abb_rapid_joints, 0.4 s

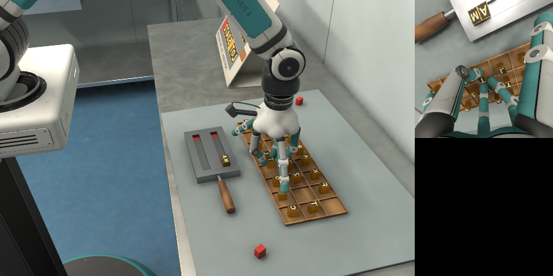R joints 6 43 101 -1 39 -20, 589 -58 53, -4 -1 -100, 97 25 -5, 16, tips 0 -17 147, 110 -35 132, 9 12 146, -9 13 147, -108 -35 133. Torso joints 760. Base. Camera 345 -717 656, 11 78 -61, 98 -17 -4
MoveAbsJ [5.9,43.0,100.6,-1.3,38.7,-19.6], vmax, fine, tool0;
g_MoveTo 16.0;
Set_thumb [0.0,-16.7,147.2];
Set_index [110.3,-35.4,131.7];
Set_middle [8.9,12.2,146.4];
Set_ring [-9.5,13.1,147.3];
Set_little [-108.3,-35.1,132.7];
Set_torso [760.1];
Set_base [0.0,0.0,0.0];

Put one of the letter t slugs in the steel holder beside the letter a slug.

MoveAbsJ [3.4,34.0,110.9,-1.3,37.5,-19.1], vmax, fine, tool0;
g_MoveTo 12.7;
Set_thumb [0.0,-14.8,146.3];
Set_index [110.4,-35.6,131.6];
Set_middle [8.9,12.2,146.3];
Set_ring [-8.3,10.2,145.9];
Set_little [-108.4,-35.1,132.3];
Set_base [-0.1,0.1,0.0];
